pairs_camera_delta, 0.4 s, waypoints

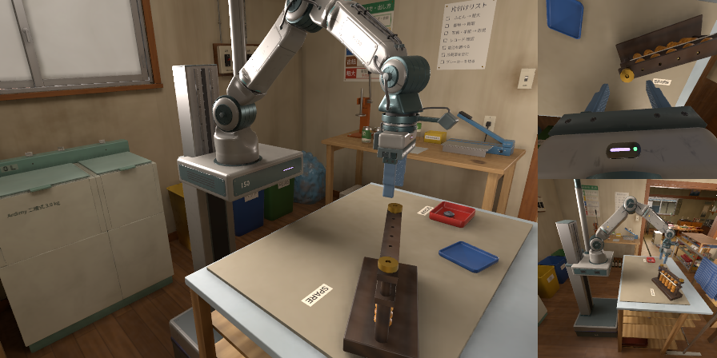R 265 14 689, 4 94 33, -57 29 -77, 66. Base. Camera 489, -4 -94 -33

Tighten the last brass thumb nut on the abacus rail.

position x=-25 y=-62 z=+6 rotation rx=-0.7 ry=-12.9 rz=-4.6 | base forward=+0 left=+0 turn_left=+0.0
